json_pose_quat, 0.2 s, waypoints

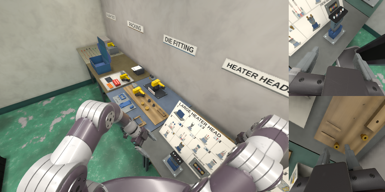R 347 -582 71, -1 0 -100, 98 -21 -1, 42. L 317 -33 151, -29 -63 -72, -91 42 0, 94. Base. Camera 25 -2 828, 73 1 -69, 1 -100 0
{"right": {"position": [0.347, -0.582, 0.071], "rotation": [0.003, -0.777, -0.630, 0.002], "gripper": 0.042}, "left": {"position": [0.317, -0.033, 0.151], "rotation": [0.315, 0.502, -0.780, 0.202], "gripper": 0.094}, "base": [0.000, 0.000, 0.000]}

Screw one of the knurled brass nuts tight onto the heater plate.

{"right": {"position": [0.347, -0.583, 0.068], "rotation": [-0.001, -0.775, -0.632, 0.004]}}
